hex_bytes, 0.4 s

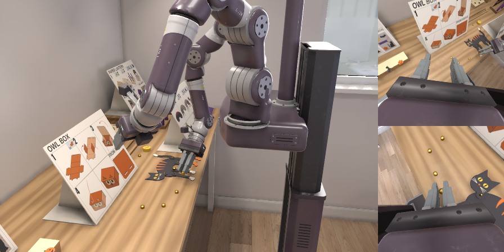R -23 615 1222, -38 69 -62, -85 0 53, 14. L -164 345 853, -43 67 61, 81 -1 58, 50. Base. Camera 1478, 0 33 94, 100 0 0

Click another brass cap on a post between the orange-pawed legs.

633A3E5A855D7F4A7CFFF804804802800800800786800800800
